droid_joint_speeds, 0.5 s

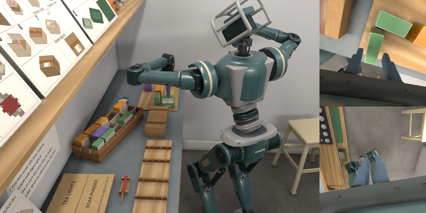R joints 100 64 -75 119 -75 109 73, 368 -275 250, 1 -1 -100, -27 -96 1, 15. L joints 93 58 -95 120 -90 87 -50, 388 228 113, 0 1 -100, 92 -39 0, 42. Torso joints 333. Base. Camera -1084 934 943, 80 -35 -49, -42 -91 -3

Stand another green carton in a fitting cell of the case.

[0.00, 0.00, 0.00, 0.00, 0.00, 0.00, 0.00, 0.87, -0.13, 0.00, -0.06, -0.03, -0.13, -0.13, 0.00, 0.62, 0.000, 0.000, 0.000, 0.000]
